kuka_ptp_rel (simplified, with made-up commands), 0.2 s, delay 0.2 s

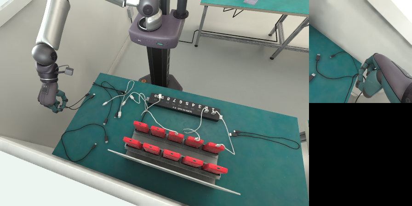R joints 70 68 68 85 -68 30 7, 632 -243 183, 8 2 -100, 100 4 8, 0, tips 18 38 106, 20 48 107, 7 45 63, -10 43 56, -22 42 51. Torso joints 742. Base. Camera 767 271 754, -42 -18 -89, -29 96 -6

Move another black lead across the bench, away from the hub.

PTP_REL {A1 -3.20, A2 3.42, A3 -1.11, A4 -4.60, A5 -0.66, A6 -0.52, A7 -1.10}
GRIP(0.4)
